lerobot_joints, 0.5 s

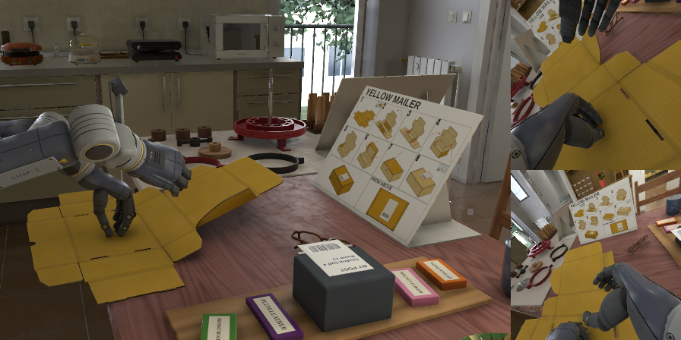R joints -18 26 28 84 34 -72 21, 582 -60 910, 3 83 -56, 98 -15 -16, 54, tips 15 13 124, 21 81 126, 4 81 125, -13 82 122, -28 84 110. L joints -14 19 -21 82 -15 -71 40, 507 20 768, -2 -1 -100, -100 -6 3, 6, tips 16 -36 125, 21 -57 125, 4 -57 125, -12 -56 121, -28 -58 109. Torso joints 581. Base. Camera 391 -1042 1219, 36 89 -30, 93 -37 1
{"right_j1.pos": -18.1, "right_j2.pos": 25.8, "right_j3.pos": 27.6, "right_j4.pos": 84.4, "right_j5.pos": 33.6, "right_j6.pos": -71.7, "right_j7.pos": 21.3, "right_grip.pos": 56, "right_thumb_x.pos": 14.7, "right_thumb_y.pos": 12.6, "right_thumb_z.pos": 124.4, "right_index_x.pos": 20.8, "right_index_y.pos": 81.4, "right_index_z.pos": 125.7, "right_middle_x.pos": 4.0, "right_middle_y.pos": 81.4, "right_middle_z.pos": 125.1, "right_ring_x.pos": -12.6, "right_ring_y.pos": 81.9, "right_ring_z.pos": 121.9, "right_little_x.pos": -28.1, "right_little_y.pos": 84.2, "right_little_z.pos": 109.6, "left_j1.pos": -13.6, "left_j2.pos": 18.6, "left_j3.pos": -20.8, "left_j4.pos": 81.5, "left_j5.pos": -15.2, "left_j6.pos": -70.6, "left_j7.pos": 40.2, "left_grip.pos": 6, "left_thumb_x.pos": 15.6, "left_thumb_y.pos": -36.4, "left_thumb_z.pos": 125.0, "left_index_x.pos": 21.3, "left_index_y.pos": -57.4, "left_index_z.pos": 125.4, "left_middle_x.pos": 4.3, "left_middle_y.pos": -57.3, "left_middle_z.pos": 125.4, "left_ring_x.pos": -12.3, "left_ring_y.pos": -56.5, "left_ring_z.pos": 121.3, "left_little_x.pos": -27.7, "left_little_y.pos": -58.1, "left_little_z.pos": 109.3, "t1.pos": 581.2, "forward.pos": 0.0, "left.pos": 0.0, "turn_left.pos": 0.0}

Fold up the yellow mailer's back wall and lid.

{"right_j1.pos": -15.1, "right_j2.pos": 34.6, "right_j3.pos": 29.6, "right_j4.pos": 74.6, "right_j5.pos": 22.6, "right_j6.pos": -73.1, "right_j7.pos": 38.7, "right_grip.pos": 72, "right_thumb_x.pos": 14.6, "right_thumb_y.pos": 4.6, "right_thumb_z.pos": 124.4, "right_index_x.pos": 20.9, "right_index_y.pos": 89.6, "right_index_z.pos": 125.7, "right_middle_x.pos": 4.0, "right_middle_y.pos": 89.0, "right_middle_z.pos": 125.1, "right_ring_x.pos": -12.6, "right_ring_y.pos": 89.8, "right_ring_z.pos": 121.9, "right_little_x.pos": -27.4, "right_little_y.pos": 91.2, "right_little_z.pos": 108.4, "left_j1.pos": -13.7, "left_j2.pos": 18.2, "left_j3.pos": -20.9, "left_j4.pos": 80.2, "left_j5.pos": -15.5, "left_j6.pos": -69.8, "left_j7.pos": 40.6, "left_grip.pos": 4, "left_thumb_x.pos": 13.5, "left_thumb_y.pos": -39.5, "left_thumb_z.pos": 123.8, "left_index_x.pos": 21.8, "left_index_y.pos": -61.2, "left_index_z.pos": 127.3, "left_middle_x.pos": 3.8, "left_middle_y.pos": -57.8, "left_middle_z.pos": 126.9, "left_ring_x.pos": -12.4, "left_ring_y.pos": -56.8, "left_ring_z.pos": 121.3, "left_little_x.pos": -27.6, "left_little_y.pos": -58.1, "left_little_z.pos": 109.3, "t1.pos": 580.4, "forward.pos": 0.1, "left.pos": 0.0, "turn_left.pos": 0.0}
